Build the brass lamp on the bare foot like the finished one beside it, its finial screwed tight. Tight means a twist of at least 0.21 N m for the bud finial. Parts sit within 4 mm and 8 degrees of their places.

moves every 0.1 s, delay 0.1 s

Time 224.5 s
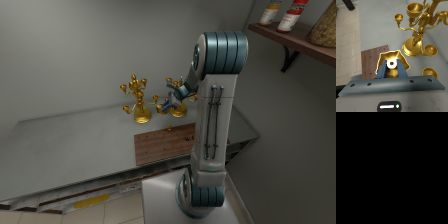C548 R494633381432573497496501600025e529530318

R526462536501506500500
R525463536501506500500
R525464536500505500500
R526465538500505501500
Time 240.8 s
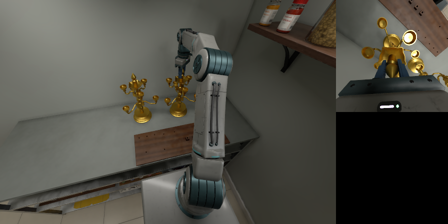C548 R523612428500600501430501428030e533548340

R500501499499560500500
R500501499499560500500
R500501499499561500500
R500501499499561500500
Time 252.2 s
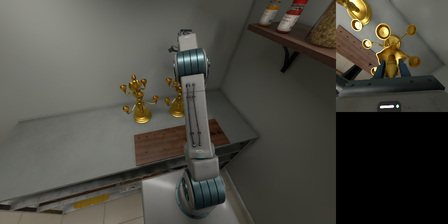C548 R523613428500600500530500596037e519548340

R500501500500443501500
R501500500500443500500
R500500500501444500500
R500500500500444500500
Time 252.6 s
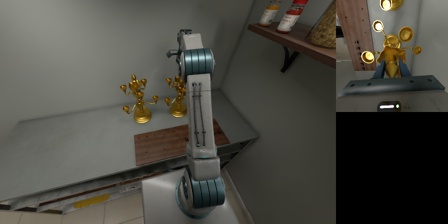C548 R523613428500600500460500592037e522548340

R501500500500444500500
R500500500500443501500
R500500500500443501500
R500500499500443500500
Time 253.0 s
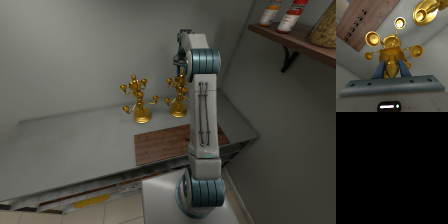C548 R523613428500600500403500526037e528547340

R500500500500444500500
R500500500500444500500
R500500500500443500500
R500500500500443500500
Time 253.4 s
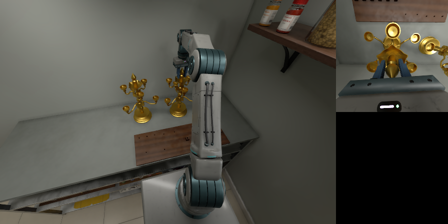C548 R523613428501600500414500448037e531548340

R500500500500444501500
R500500500500444501500
R500500500501443500500
R500499499501443500500
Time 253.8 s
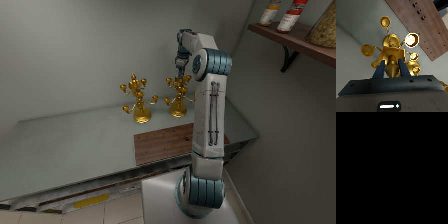C548 R523613428500600500477500403037e535548341

R499499499500443500500
R500500500500444500500
R500500501500444501500
R500500500500443501500
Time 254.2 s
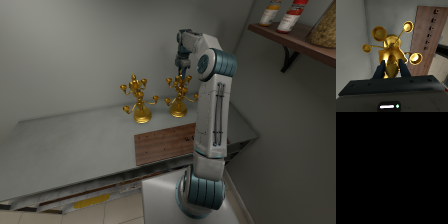C548 R523613428500600500554500416037e540549341

R500500500500443500500
R500500500500443500500
R500500500500444500500e513507502
R500500500500447501500
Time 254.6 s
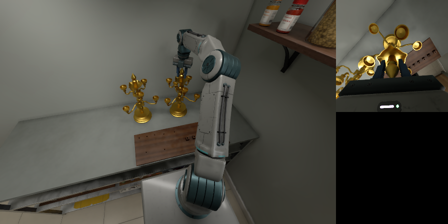C548 R523613428500600500598500481037e544552342

R500500500500466501500
R500500500501486500500
hold
R500500500500500500463
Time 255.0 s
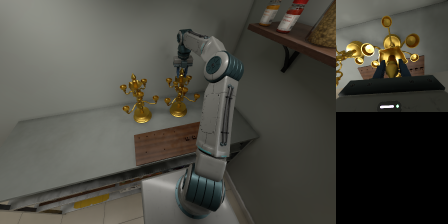C548 R523613428500600500599500512037e546552343

hold
R500500500
hold
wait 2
R500500500500524500500
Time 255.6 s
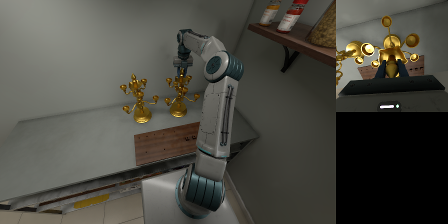C548 R523613428500600500599500512030e546552343

R500500500500548500500
R500500500500560500500
R500500500500560500500
R500500500500561500500
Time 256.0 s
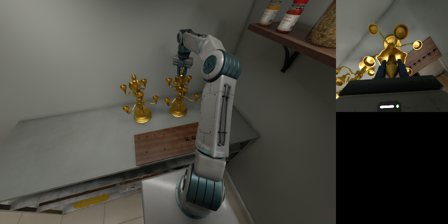C548 R523613428500600500581500441030e542550341

R500500500500561500500
R500500500499560499500
R501500500499560499500
R501500500499560499500
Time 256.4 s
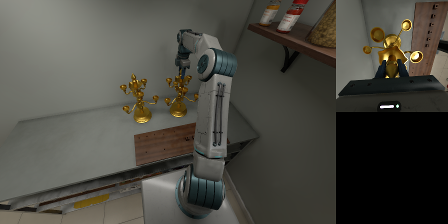C548 R523613428500600501509501400030e537548341

R501500500499561500500
R500500499499561500500
R500500499499561500500
R500500499499560500500
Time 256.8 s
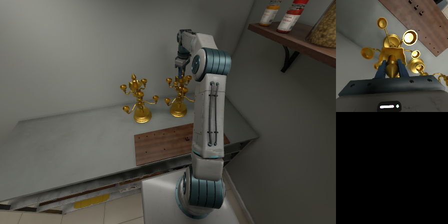C548 R523613428501600501438501421030e533548340

R500500499499560500500
R500500499500560500500
R500500500500561500500
R500500500500561500500
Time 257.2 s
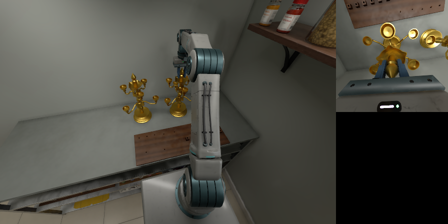C548 R523613428500600500400500506030e528547340

R500500500500560500500
R500500500500560500500
R500500500500560500500
R500500500500561500500
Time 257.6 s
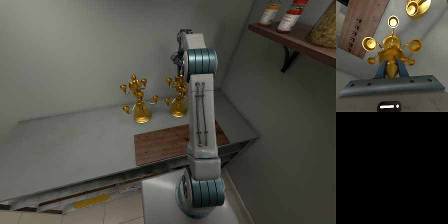C548 R523613428500600500439500579030e523547340

R500500500499561500500e493501500
R500500500499560500500
R500500500499560500500
R501500500499561499500
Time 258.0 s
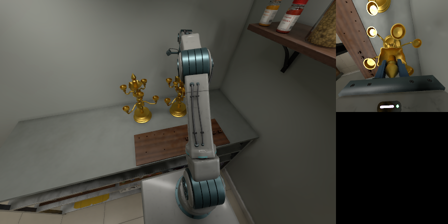C548 R523613428499600500509500600030e521548340

R501500500499561499500
R500500500499560500500
R500500500499560500500
R500500500499560500500
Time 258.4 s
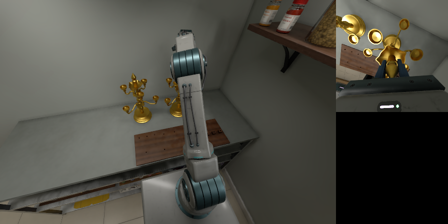C548 R523613428500600500587500549030e515549340

R500500500500557500500
R500500500500537500500
R501500500500515500500
hold
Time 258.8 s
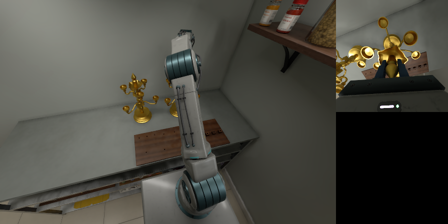C548 R523613428500600500600500498030e512550340

hold
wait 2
R501500500500500500510
R501500500500500500507
R500500500
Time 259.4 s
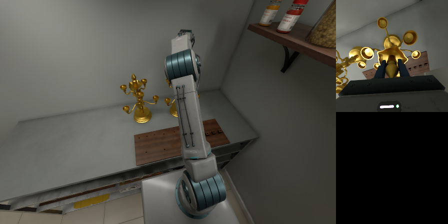C548 R523613428500600500600500497040e512550340

hold
R499500500500488500500
R500500500500467500500
R500500500500450500500
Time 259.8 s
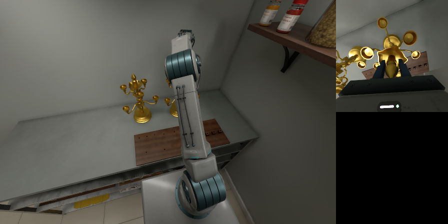C548 R523613428500600500600500509037e513549340

R500500500500444501500
R500500500500443501500
R500500500500443500500
R500500500501443500500
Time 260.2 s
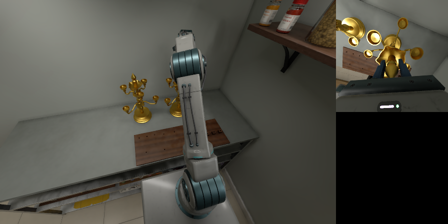C548 R523614428500600500564500577037e517548340

R500499500501444500500
R500499500500444500500
R500500500500443500500
R500501500500443501500
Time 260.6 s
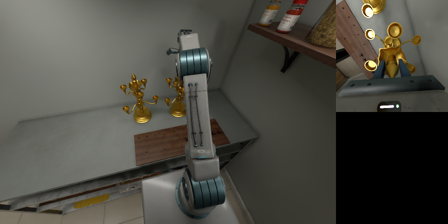C548 R523613428500600500490500599037e521548340

R500500500500444501500
R500500499500444500500
R500500500500443500500
R500500500500443500500
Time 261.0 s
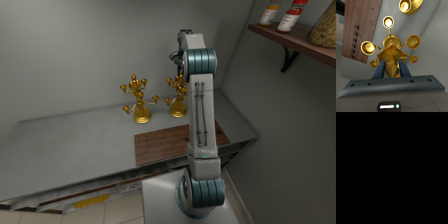C548 R523613428500600500428500569037e524547340

R501500500500444500500
R500500500500444500500
R499500500500443500500
R500500500500443500500
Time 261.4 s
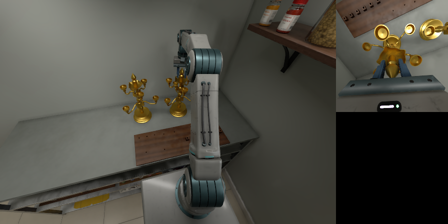C548 R523613428500600500401500486037e529548340

R500500500500443501500
R500500500500444501500
R500500500501444500500
R500500500501443500500
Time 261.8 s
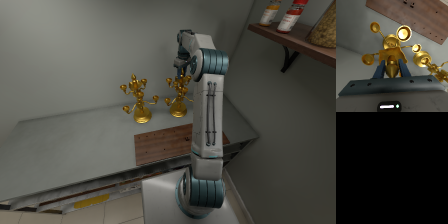C548 R523614428500600500433500425037e533548341

R500499500500443500500e514503501
R500500500500444500500
R500500500500444501500
R500500499500443501500
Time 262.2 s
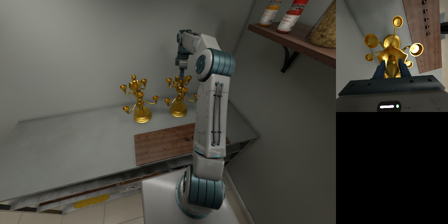C548 R523614428500600500517500401037e538549341

R500500500500443500500
R500500500500444500500
R499500500500444500500
R500500500501443500500
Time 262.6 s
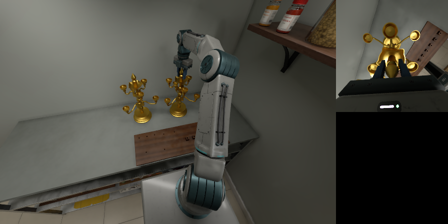C548 R523614428500600500583500444037e543551342

R500500500501443501500
R501500500500456501500
R500500500500477500500
hold
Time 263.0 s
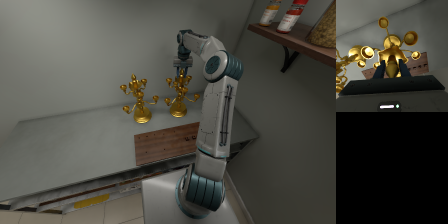C548 R523614428500600500600500505037e545552342

R499499499
R500499499500500500463
hold
hold
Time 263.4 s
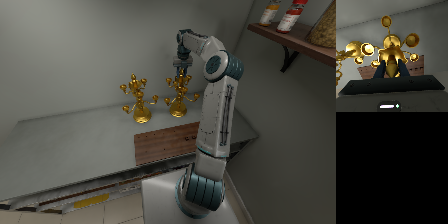C548 R523613428500600501599500512030e546552342

hold
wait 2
R500500500500524500500
R500500500499547500500
R500501500499559500500
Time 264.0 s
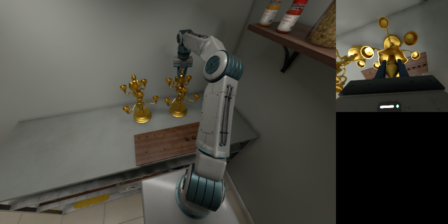C548 R523613428500600501600500491030e545552342

R500501500500560500500
R500501500500560500500
R500501500500560500500
R501501500500560499500
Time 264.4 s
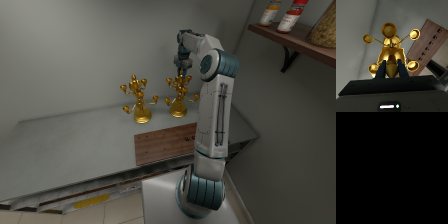C548 R523613428500600500550501413030e539549341

R501501500499560499500
R501501500499560499500
R501501500499560500500
R500501500499559500500
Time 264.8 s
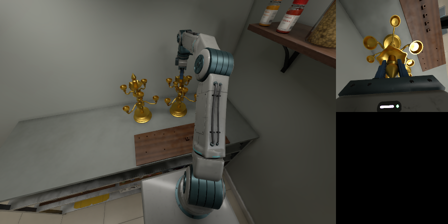C548 R523613428500600501478501402030e536548341

R500501499499559500500e493500500
R500501499499560500500
R500501499499560500500
R500501499499560500500
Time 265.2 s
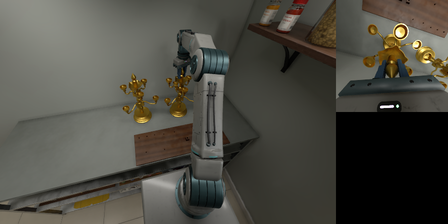C548 R523613428501600501408501461030e531547340

R500501499499560500500
R500501499499560500500
R500501499499560500500
R500501500500560500500
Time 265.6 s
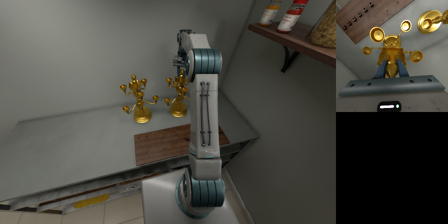C548 R523613428500600500410500543030e526547340

R500501500500560500500
R500501500500559500500
R500501500500559500500
R500501500499560500500
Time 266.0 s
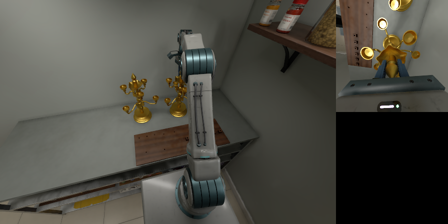C548 R523613428500600500472500596030e522547340

R500501500499560500500
R500501500499560499500
R500501500499560499500
R500501500499560500500
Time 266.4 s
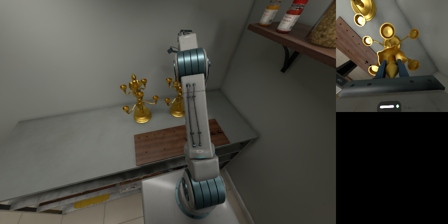C548 R523613428500600500554500584030e517548340

R500501500499560500500
R500501500499560500500
R500501500499556500500
R500501500500537500500
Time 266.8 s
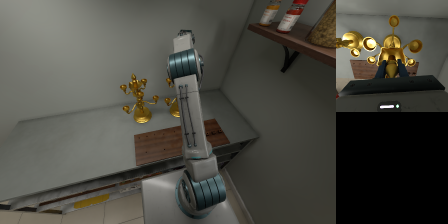C548 R523613428500600500596500527030e514549340

hold
hold
hold
R501501500500501500524
hold
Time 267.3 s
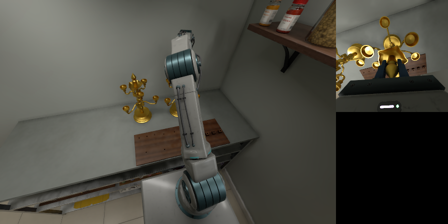C548 R523614428500600501600500505030e512550340

hold
hold
R500496496
R500492487
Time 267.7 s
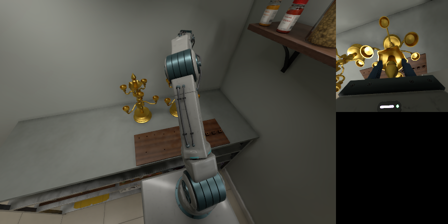C548 R523614427500600500600500505054e512549339

R504487475500499500500
R509484462500497500500
R516485457500494500500
R525488457500490500500
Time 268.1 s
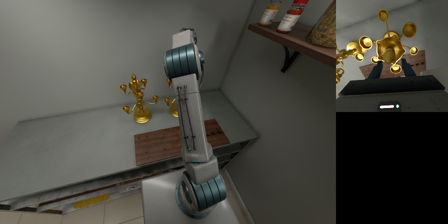C548 R525609418500600501600500506054e512541331

R531491459499488500500
R534493460499487500500
R534493460500487500500
R533492460500487500500
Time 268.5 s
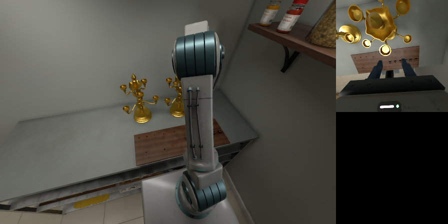C548 R538605399500600500597500524054e519528313

R533492461500487500500
R531493463499487500500
R526494469499489500500
R518496478500493500500
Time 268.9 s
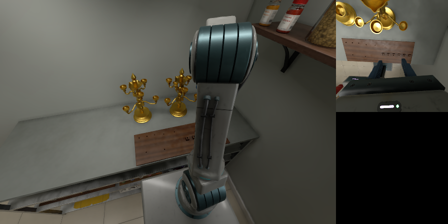C548 R550602385500600501592500540054e524524303

R510498488500496500500
R504499495
hold
hold
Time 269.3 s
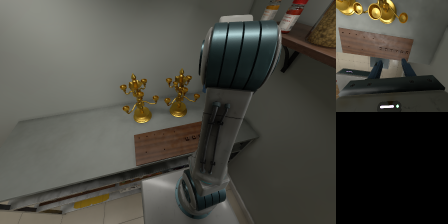C548 R555601379500600500589500546054e527522298

hold
hold
hold
hold
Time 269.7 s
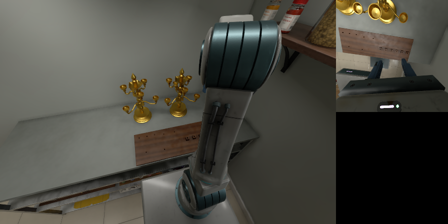C548 R555601379500600500589500546054e527522298

hold
hold
hold
hold
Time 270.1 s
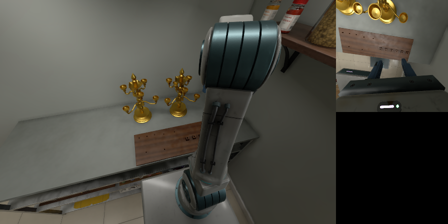C548 R555601379500600500589500546054e527522298

done
